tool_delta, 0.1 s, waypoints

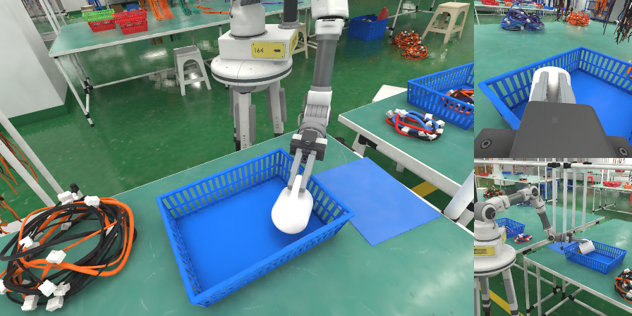R 97 391 370, -38 14 -91, -92 -2 38, 14. Camera 510, -5 64 77, 100 8 0

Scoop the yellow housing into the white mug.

R498530486488500495486
